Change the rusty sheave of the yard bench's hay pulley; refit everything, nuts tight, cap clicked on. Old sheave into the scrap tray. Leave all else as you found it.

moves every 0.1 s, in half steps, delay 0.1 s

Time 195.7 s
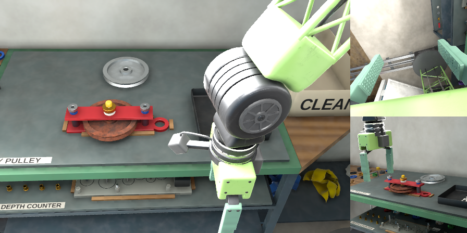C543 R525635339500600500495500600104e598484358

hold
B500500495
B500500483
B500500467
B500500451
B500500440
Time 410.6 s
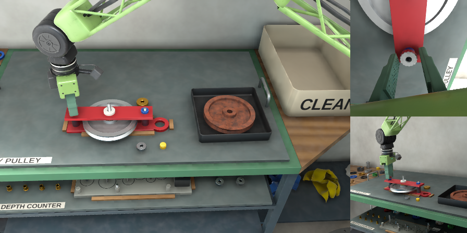C543 R436676438500600500544500410037e533553418

R500500500500416500500
R500500500500416500500
R500500500500416500500
R500500500500418500500
R500500500500418500500
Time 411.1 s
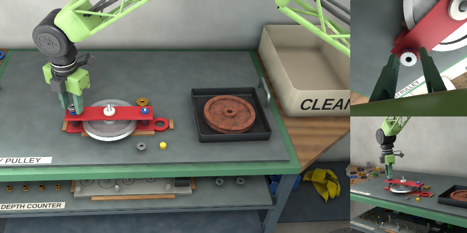C543 R437676438500600500595500468037e533552418

R500500500500416500500
R500500500500416500500
R500500500500418500500
R500500500500420500500
R500500500500420500500
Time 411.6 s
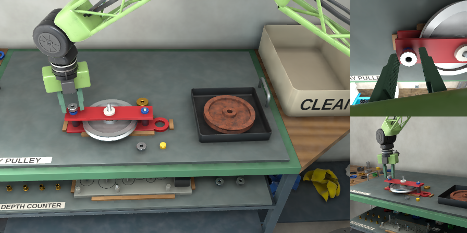C543 R437676438500600500590500543037e533552418

R501500502500418500500
R500500500500416500500
R500500500500416500500
R500500500500418500500
R500500500500418500500
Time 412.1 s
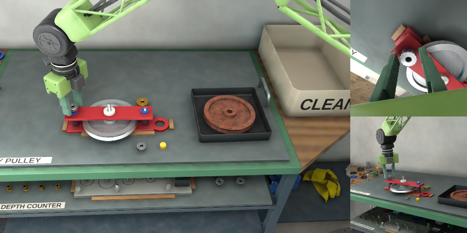C543 R437676438500600500534500594037e534552418

R500500500500416500500
R500500500500416500500
R500500500500418500500
R500500500502418499500
R500500500502416499500
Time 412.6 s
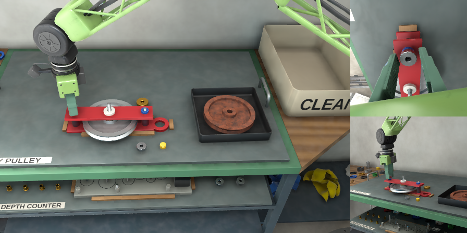C543 R437676439500600500458500591037e533553418

R500500500500416500500
R500500500500416500500
R500500500500416500500
R502500499500418500500
R500500500500418500500
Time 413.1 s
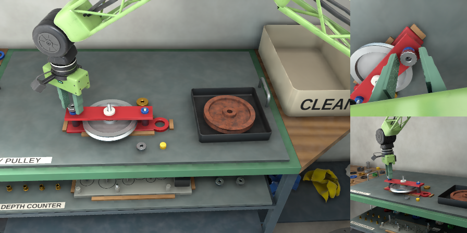C543 R437676438500600500406500534037e533552418

R500500500500418500500
R500500500500418500500
R500500500500420500500
R500500500500418500500
R500500500500416500500
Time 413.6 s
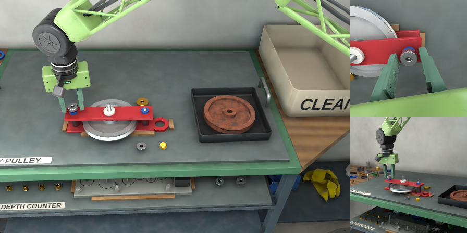C543 R437676438500600500409500459037e533553418

R500500500500418500500
R500500500500418500500
R500500500500426500500
R500500500500458500500
R500500500
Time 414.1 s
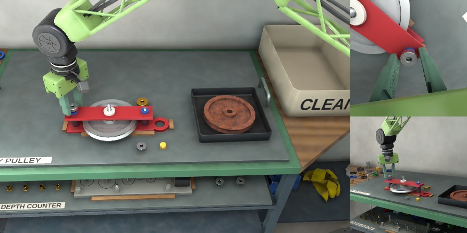C543 R437676438500600500452500412037e533552418

hold
R500500500500500500464
R500500500
hold
hold
hold
